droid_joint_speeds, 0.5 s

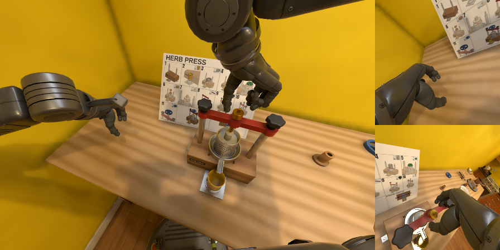R joints 152 23 -116 114 123 -107 152, 341 -156 275, 0 1 -100, 16 -99 -1, 51, tips 14 14 124, 24 80 125, 7 80 125, -10 40 64, -21 39 59. L joints 103 60 -87 133 65 -84 73, 420 202 143, 0 0 -100, -100 0 0, 52, tips 15 -13 125, 24 -80 126, 7 -80 125, -10 -40 66, -22 -40 60. Torso joints 262. Base. Head -5 45. Camera 105 -5 488, 65 -6 -76, -8 -100 1

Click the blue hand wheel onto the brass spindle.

[-0.01, 0.38, -0.17, -0.19, -0.46, -0.11, -0.63, 0.00, 0.000, -0.040, -0.002, 0.001, 0.041, -0.003, 0.000, 0.040, 0.001, 0.000, 0.000, 0.003, 0.000, 0.000, 0.000, 0.00, 0.00, 0.00, 0.00, 0.00, 0.00, 0.00, 0.46, 0.000, 0.000, 0.000, 0.000, 0.000, 0.000, 0.000, 0.000, 0.000, 0.000, 0.000, 0.000, 0.000, 0.000, 0.000, 0.001, 0.000, 0.000, 0.000, 0.00, 0.00]
